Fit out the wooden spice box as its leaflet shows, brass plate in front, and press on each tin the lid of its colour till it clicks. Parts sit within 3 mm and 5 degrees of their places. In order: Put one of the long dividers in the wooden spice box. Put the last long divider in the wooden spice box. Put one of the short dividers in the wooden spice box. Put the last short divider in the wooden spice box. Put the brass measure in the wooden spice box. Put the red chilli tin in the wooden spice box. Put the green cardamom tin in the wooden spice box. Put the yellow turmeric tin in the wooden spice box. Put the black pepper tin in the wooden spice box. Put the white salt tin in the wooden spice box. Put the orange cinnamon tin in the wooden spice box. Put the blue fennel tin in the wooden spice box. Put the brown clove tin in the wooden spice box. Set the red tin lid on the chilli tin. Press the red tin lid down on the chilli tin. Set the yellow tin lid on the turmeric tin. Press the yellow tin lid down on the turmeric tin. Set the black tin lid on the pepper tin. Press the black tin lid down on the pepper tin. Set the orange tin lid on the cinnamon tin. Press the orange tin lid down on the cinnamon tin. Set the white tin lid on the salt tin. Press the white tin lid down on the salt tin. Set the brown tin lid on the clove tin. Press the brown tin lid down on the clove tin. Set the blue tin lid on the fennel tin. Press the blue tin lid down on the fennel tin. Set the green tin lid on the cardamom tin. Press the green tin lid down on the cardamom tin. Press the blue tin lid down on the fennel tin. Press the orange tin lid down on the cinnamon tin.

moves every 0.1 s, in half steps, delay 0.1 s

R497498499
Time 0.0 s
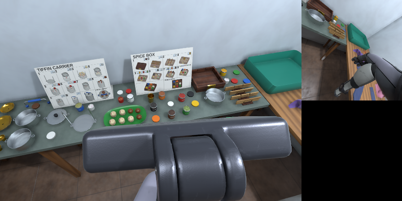C552 R661662317500600500547500588081t513490603i518589604m503590605r489590602e596583261

hold
Ri501500500r500491501
Rm501500500r500464495
Ri502500500m502500500r502447472
Rr502458456
Rr502483465
Rr501497483
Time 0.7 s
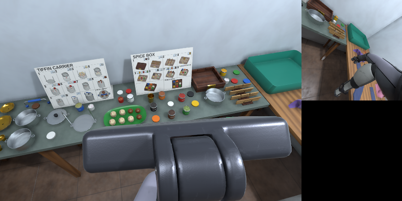C552 R661662317500600500547500588081t513490603i520589604m505590605r491536576e596583261

Rr500499494
Rr500500495
R493498507502500499500
R478498532506498498500
R448498572515496497500e489492512
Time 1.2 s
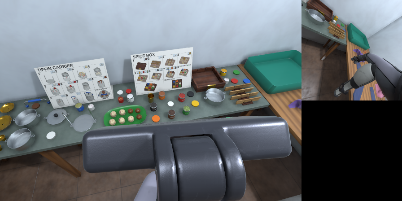C552 R661662317500600501547500588081t513489603i520589604m505590605r491534556e596583261

R406498615524496496500e480486524
R363504640525496497500e470480530
R324514640520500501500e465478534
R300526615508502502500e460476534
R291540573494504502500e459478533
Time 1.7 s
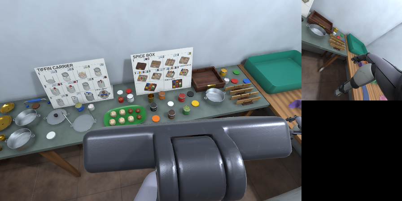C552 R642663339501599514545487588081t513489603i520589604m505590605r492534555e592580266

R302548529479502502500e461480529
R331548497472502502500e465484524
R377538483475500503500
R427524482484500501500
R466512489
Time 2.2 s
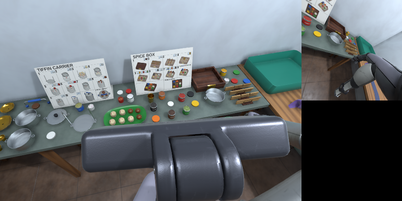C552 R604671347500600503547497588081t513489603i520589604m505590605r492534555e584576272

hold
hold
hold
hold
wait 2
R497496499
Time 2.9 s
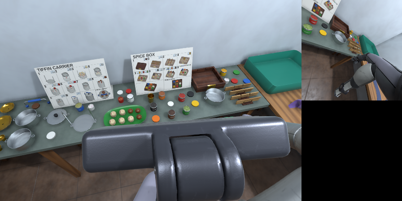C552 R600673345500600500547500588081t513489603i520589604m505590605r492534555e583576272

hold
R496496501
hold
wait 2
R498500501
R498510501e503512501
